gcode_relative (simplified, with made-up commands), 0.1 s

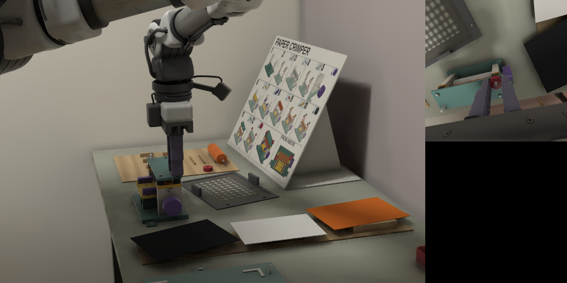R 493 221 818, -1 0 -100, 10 -100 0, 18. Base. Camera 429 -958 1191, 11 96 -27, 99 -12 -3

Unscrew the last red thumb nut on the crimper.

G91 G1 X-0.3 Y0.4 Z0.0 A0.0 B-0.1 C12.9 S11.1
